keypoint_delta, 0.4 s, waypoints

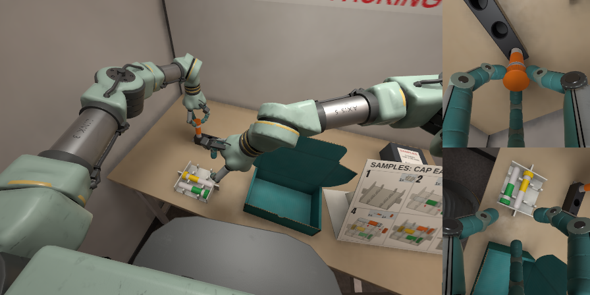R -4 424 286, -44 87 22, 45 1 89, 52, tips 0 -34 146, 30 17 146, -29 17 146. L -108 524 594, 0 100 0, -40 0 -92, 28, tips 0 22 145, 19 -12 146, -18 -11 146. Base. Camera 666, 0 77 64, 100 0 0

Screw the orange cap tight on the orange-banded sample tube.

R500500500502500504498500496t500500500i500500500m500500500 L493502479512503528501498500t500479489i475516485m525517484 B500500500
